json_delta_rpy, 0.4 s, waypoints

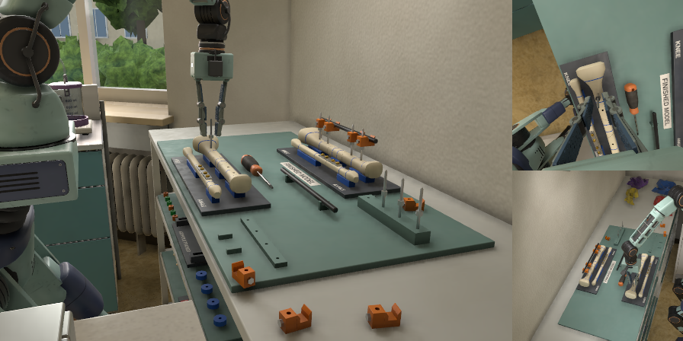R 413 273 118, -6 -5 -100, 100 -4 -6, 24. Base. Camera 131 -843 357, 32 90 -29, 94 -34 0

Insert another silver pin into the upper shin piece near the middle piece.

{"arm": {"position": {"x": 0.7, "y": -1.0, "z": 43.3}, "rotation": {"roll": -0.2, "pitch": 0.0, "yaw": -0.2}}, "base": {"forward": -0.1, "left": 0.1, "turn_left": 0.0}}
